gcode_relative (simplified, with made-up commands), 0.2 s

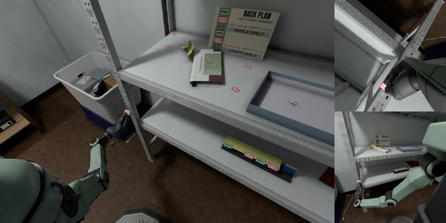R 433 574 132, 76 25 60, 57 19 -80, 0, tips 20 47 148, 31 63 150, 8 62 150, -13 52 67. Camera 282 -243 962, 34 58 -74, 80 -60 -11

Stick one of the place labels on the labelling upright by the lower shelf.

G91 G1 X-1.0 Y11.3 Z3.7 A-0.2 B0.5 C-0.5 S0.0
